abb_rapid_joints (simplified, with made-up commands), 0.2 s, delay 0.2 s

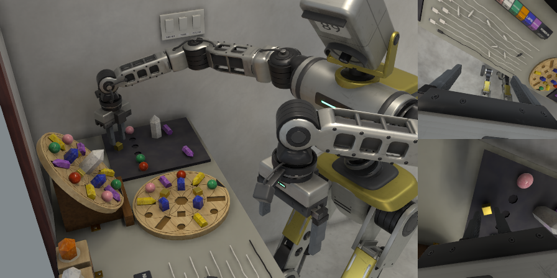R joints 74 75 -86 55 -87 79 -123, 401 -620 853, 0 0 -100, -97 -23 0, 31. L joints 128 38 -109 83 -62 99 -137, 470 210 1130, 0 0 -100, 0 -100 0, 110. Torso joints 386. Base. Camera 931 624 1728, -49 -67 -56, -80 60 -3
T_ROB_R: MoveAbsJ [74.4,75.0,-85.5,55.4,-87.2,79.2,-123.1], v10, fine, tool0;
T_ROB_R: g_MoveTo 30.6;
T_ROB_L: MoveAbsJ [127.7,37.7,-109.2,83.2,-61.7,98.6,-137.3], v10, fine, tool0;
T_ROB_L: g_MoveTo 110.0;
Set_torso [386.3];
Set_base [0.0,0.0,0.0];

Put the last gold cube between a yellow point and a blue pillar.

T_ROB_R: MoveAbsJ [71.6,73.8,-85.9,53.6,-86.0,76.3,-123.9], v60, fine, tool0;
